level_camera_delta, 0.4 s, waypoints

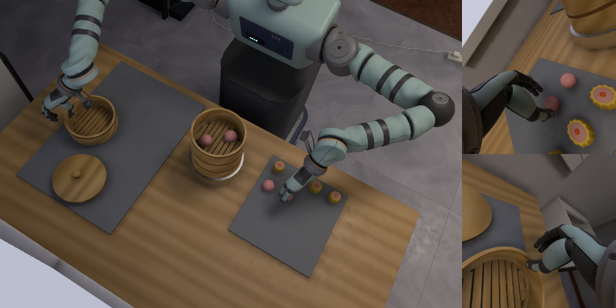R -420 1027 614, 0 100 0, -97 0 -26, 28, tips 13 19 105, 18 60 105, 3 60 105. L 242 1060 413, 0 100 0, 71 0 71, 40, tips 13 -13 104, 17 -66 105, 3 -66 105. Base. Camera 1916, 6 89 44, 100 -7 0

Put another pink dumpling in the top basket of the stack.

R500500500500500500501t500500500i500499500m499500501 L499535501499500501505t500503500i501498500m500497500 B500500500
